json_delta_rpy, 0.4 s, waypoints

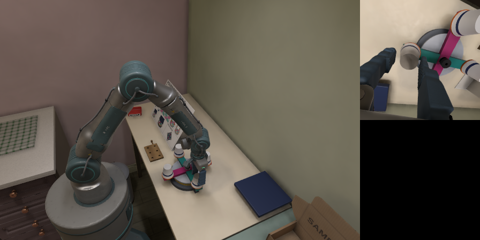R 498 51 126, -2 11 -99, -25 96 11, 54. Base. Camera 305 -670 1022, 13 78 -61, 99 -16 0

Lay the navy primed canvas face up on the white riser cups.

{"arm": {"position": {"x": -0.1, "y": 1.1, "z": 23.3}}, "base": {"forward": 0.0, "left": -0.1, "turn_left": 0.0}}
